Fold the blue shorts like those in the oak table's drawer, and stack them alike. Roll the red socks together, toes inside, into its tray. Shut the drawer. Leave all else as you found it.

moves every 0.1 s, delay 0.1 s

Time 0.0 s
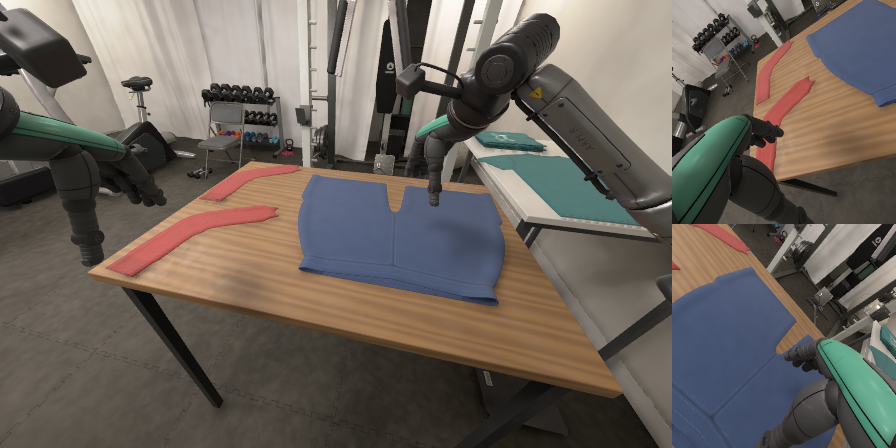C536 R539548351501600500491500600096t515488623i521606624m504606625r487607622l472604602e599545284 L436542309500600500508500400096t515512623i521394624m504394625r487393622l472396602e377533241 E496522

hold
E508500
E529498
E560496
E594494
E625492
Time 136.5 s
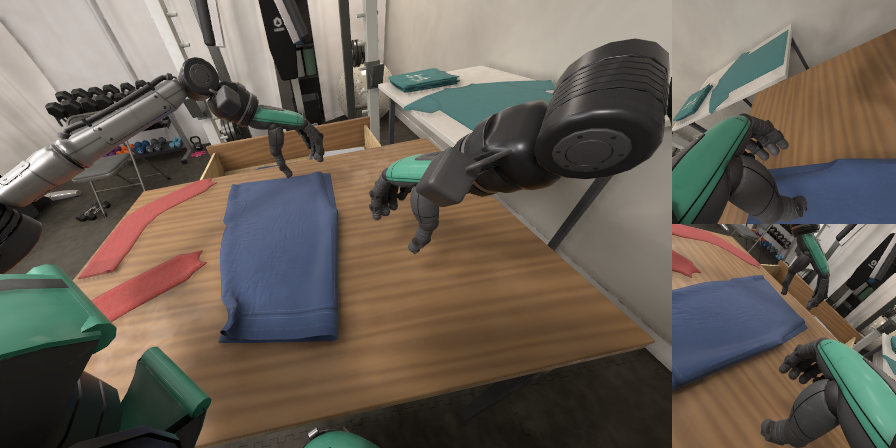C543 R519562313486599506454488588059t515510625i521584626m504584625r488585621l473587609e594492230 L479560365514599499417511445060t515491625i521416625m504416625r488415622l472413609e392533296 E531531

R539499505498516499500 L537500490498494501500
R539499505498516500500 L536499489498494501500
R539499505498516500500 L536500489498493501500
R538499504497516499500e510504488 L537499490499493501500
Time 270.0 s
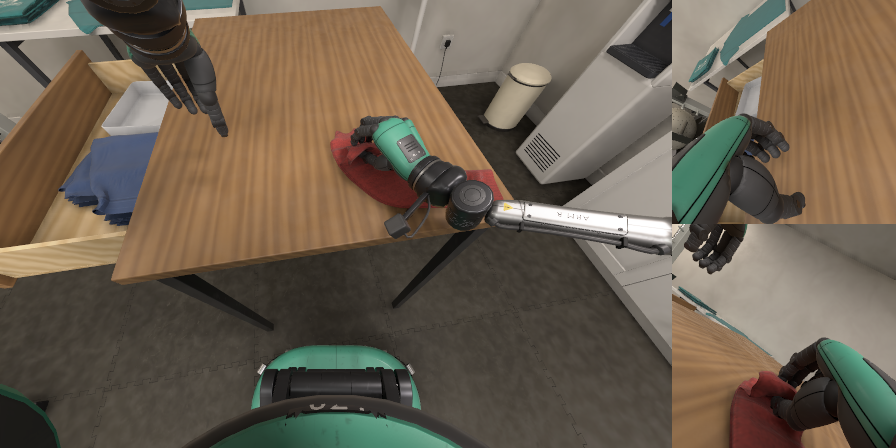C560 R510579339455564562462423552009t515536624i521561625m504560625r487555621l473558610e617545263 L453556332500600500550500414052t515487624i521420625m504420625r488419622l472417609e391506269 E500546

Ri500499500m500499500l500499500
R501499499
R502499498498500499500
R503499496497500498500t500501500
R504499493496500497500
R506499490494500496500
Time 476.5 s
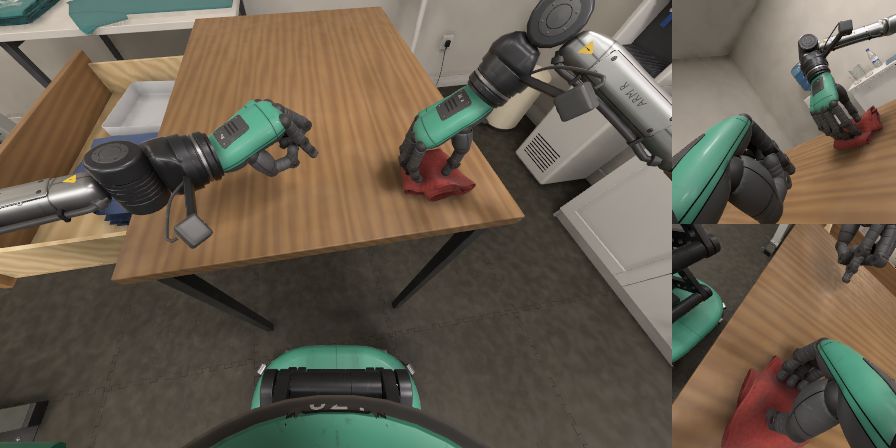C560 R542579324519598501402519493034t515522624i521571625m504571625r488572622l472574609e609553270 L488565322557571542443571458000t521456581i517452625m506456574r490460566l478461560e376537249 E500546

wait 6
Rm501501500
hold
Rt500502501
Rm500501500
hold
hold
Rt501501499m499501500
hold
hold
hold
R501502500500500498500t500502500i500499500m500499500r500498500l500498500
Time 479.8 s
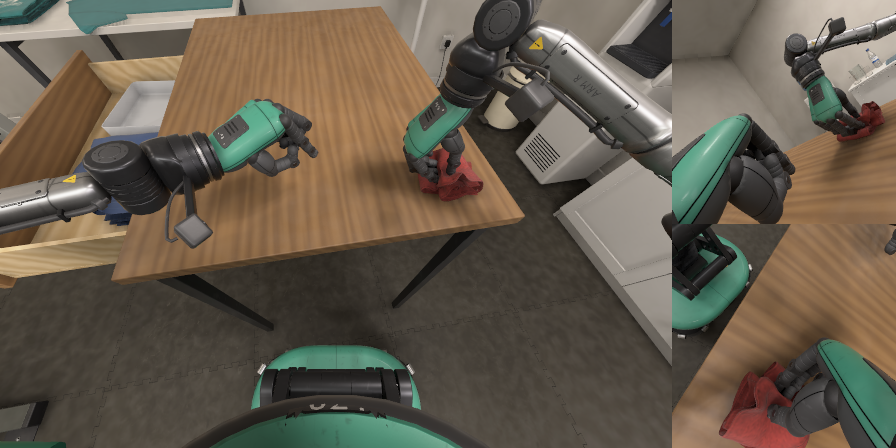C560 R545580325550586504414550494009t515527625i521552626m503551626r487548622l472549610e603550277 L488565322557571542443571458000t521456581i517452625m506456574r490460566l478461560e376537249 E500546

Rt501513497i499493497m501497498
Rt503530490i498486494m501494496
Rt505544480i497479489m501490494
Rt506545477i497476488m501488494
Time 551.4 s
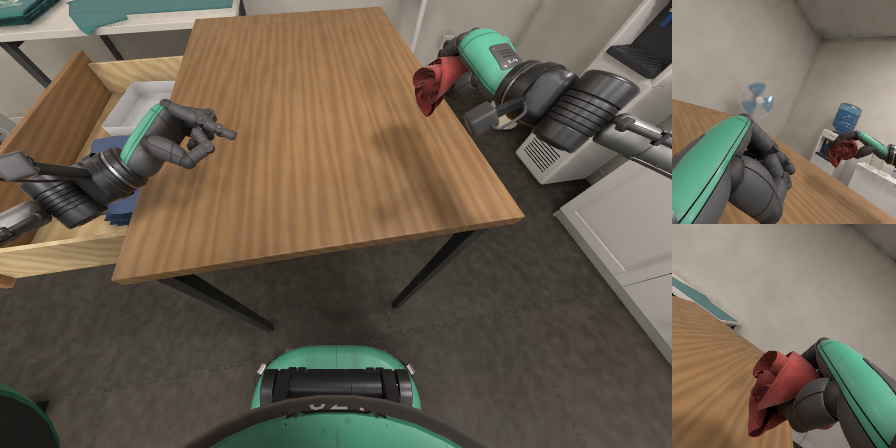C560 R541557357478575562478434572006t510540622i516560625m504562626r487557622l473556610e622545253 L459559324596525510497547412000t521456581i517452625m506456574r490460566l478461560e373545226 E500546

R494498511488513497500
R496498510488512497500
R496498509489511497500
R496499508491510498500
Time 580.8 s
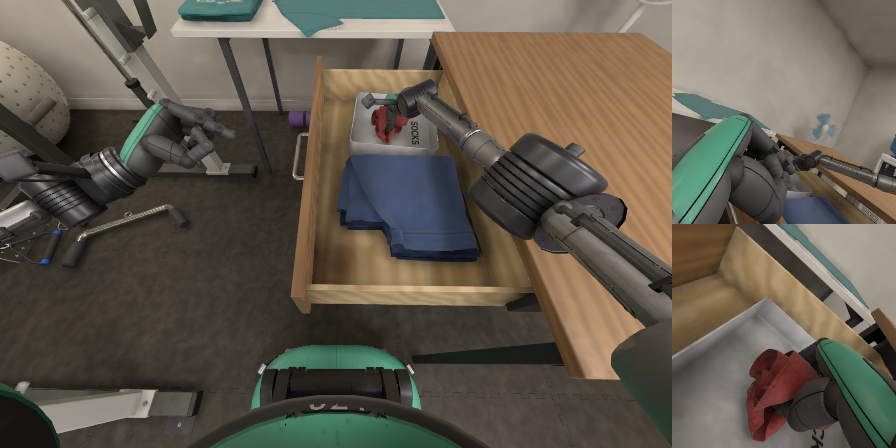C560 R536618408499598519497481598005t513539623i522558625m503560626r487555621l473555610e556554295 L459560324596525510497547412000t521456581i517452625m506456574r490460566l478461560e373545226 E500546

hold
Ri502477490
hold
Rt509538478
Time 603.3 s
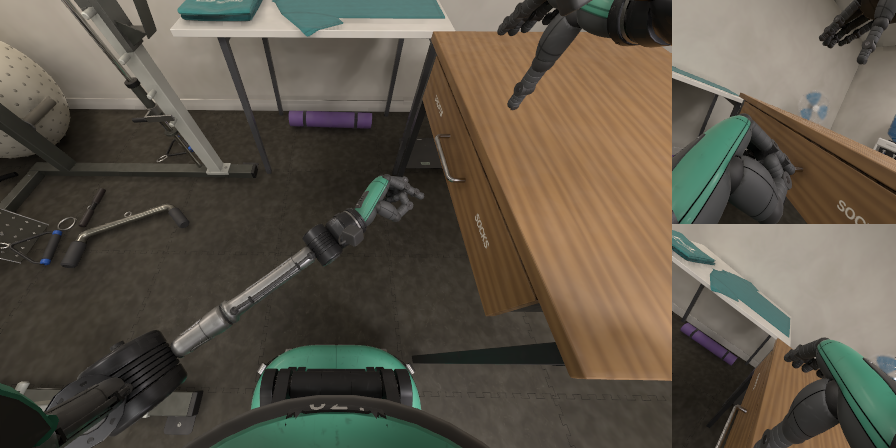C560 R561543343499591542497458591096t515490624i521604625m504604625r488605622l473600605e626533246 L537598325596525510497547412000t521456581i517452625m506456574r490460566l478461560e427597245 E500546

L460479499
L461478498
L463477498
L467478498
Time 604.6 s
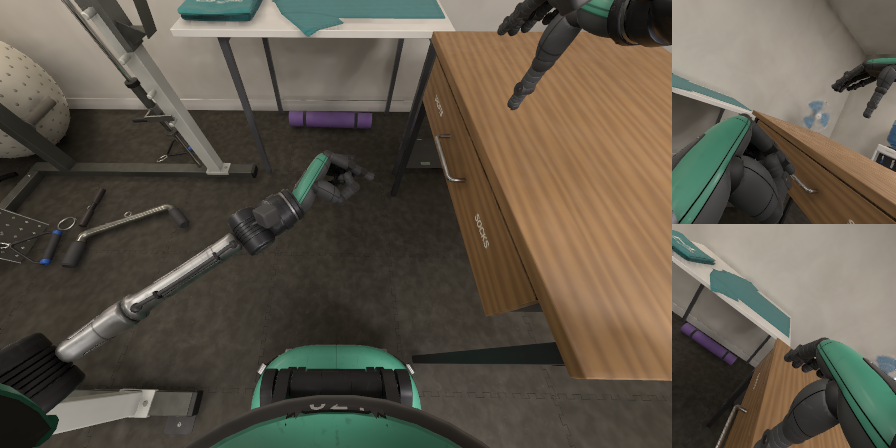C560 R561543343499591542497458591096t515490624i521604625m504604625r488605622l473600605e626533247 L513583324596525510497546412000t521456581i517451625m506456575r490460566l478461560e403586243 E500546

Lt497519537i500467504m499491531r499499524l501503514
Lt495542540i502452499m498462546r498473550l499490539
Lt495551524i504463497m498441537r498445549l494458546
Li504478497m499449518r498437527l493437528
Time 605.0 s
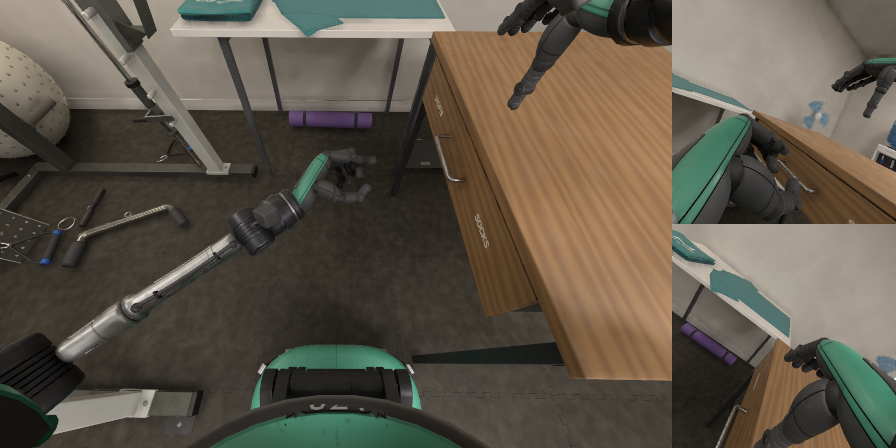C560 R561543343499591542497458591096t515490624i521604625m504604625r488605622l473600605e626533247 L513583324596525510497546412078t516500625i519404627m504411626r488423622l475437607e403586243 E500546

Lt499518498i503486496m500472502l496446503
Lt500507498m500491499r500483498l500477495
Lr500494499l500491496
Ll500495498
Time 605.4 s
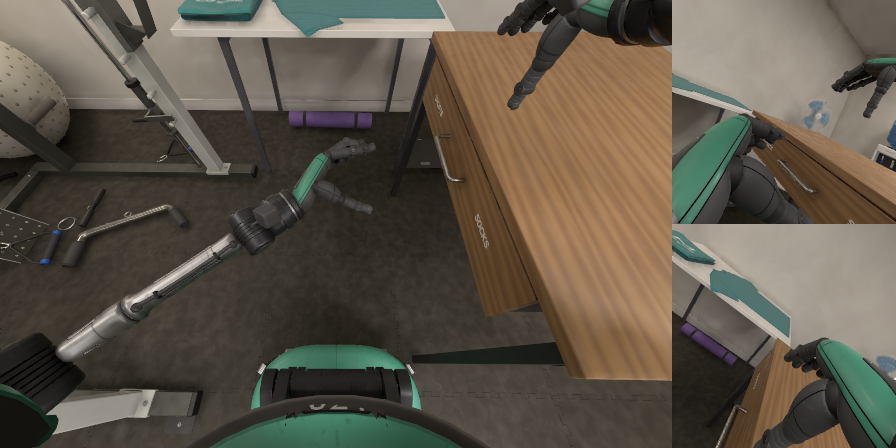C560 R561543343499591542497458591096t515490624i521604625m504604625r488605622l473600605e626533247 L513583324596525510497546412096t515511623i521398626m504394625r487395622l473399604e403586243 E500546

Lt500501500
hold
hold
hold
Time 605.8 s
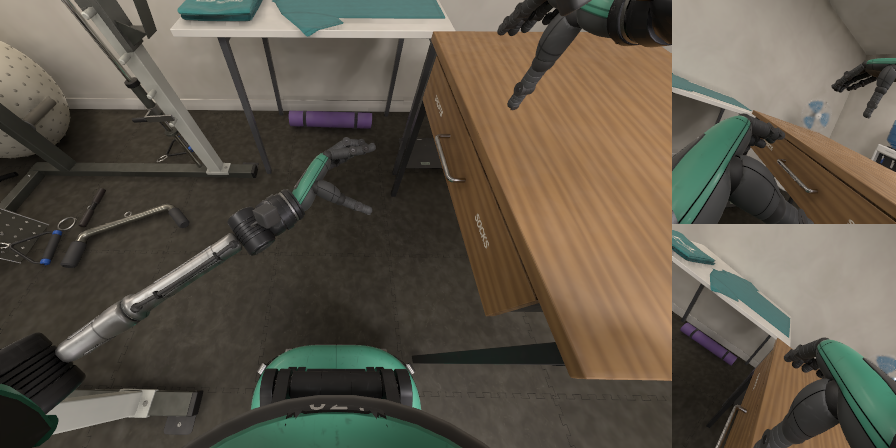C560 R561543343499591542497458591096t515490624i521604625m504604625r488605622l473600605e626533247 L513583324596525510497546412096t515513623i521398626m504394625r487394622l473397603e403586243 E500546

hold
hold
hold
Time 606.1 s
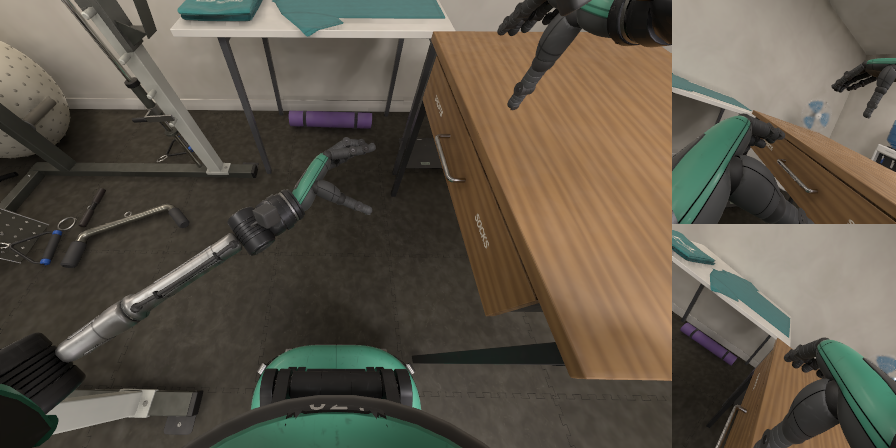C560 R561543343499591542497458591096t515490624i521604625m504604625r488605622l473600605e626533247 L513583324596525510497546412096t515512623i521398626m504394625r487394622l473397603e403586243 E500546

hold
hold
hold
hold
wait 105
done
